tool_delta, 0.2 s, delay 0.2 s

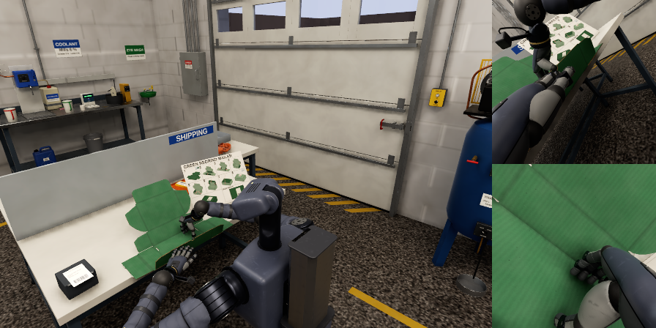R -318 921 1286, -1 100 0, -73 -1 69, 59, tips 16 10 124, 21 84 125, 4 85 125, -13 85 121, -28 87 109. L -289 937 1033, 6 88 47, -13 47 -87, 30, tips 56 -104 74, 26 -144 97, 5 -153 102, -17 -145 97, -42 -126 81. Base. Camera 1739, -1 38 92, 100 2 0

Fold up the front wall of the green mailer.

R499498511501499499504t495495500i500500500m501499501r500501500 L488566488493500498501t500500500i500501500m500501500r500499499l500502502 B500500500
